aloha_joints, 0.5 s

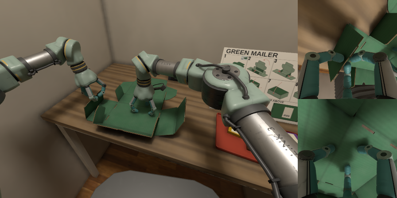R joints 100 -9 -104 54 -104 99 37, 557 101 815, 1 1 -100, -99 12 -1, 62, tips 0 -43 145, 31 18 144, -34 20 144. L joints 100 51 -94 77 -106 110 -46, 547 329 864, -3 -26 -97, 80 -59 13, 14, tips 0 15 129, 15 -9 128, -11 -6 128. Torso joints 198. Base. Head 8 38. Camera 107 14 1246, 77 11 -62, 14 -99 0
[1.747, 0.890, -1.640, 1.340, -1.852, 1.912, -0.801, 0.10, 0.000, 0.015, 0.129, 0.015, -0.009, 0.128, -0.011, -0.006, 0.128, 1.741, -0.160, -1.817, 0.938, -1.813, 1.731, 0.654, 0.44, 0.000, -0.043, 0.145, 0.031, 0.018, 0.144, -0.034, 0.020, 0.144, 0.198, 0.000, 0.000, 0.000, 0.145, 0.672]

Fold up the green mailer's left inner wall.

[1.773, 0.873, -1.698, 1.371, -1.946, 1.916, -0.769, 0.06, 0.000, 0.011, 0.130, 0.013, -0.007, 0.130, -0.008, -0.005, 0.129, 1.715, -0.163, -1.825, 0.932, -1.814, 1.720, 0.652, 0.56, 0.000, -0.047, 0.146, 0.041, 0.024, 0.147, -0.040, 0.023, 0.146, 0.197, 0.000, 0.000, 0.000, 0.147, 0.672]
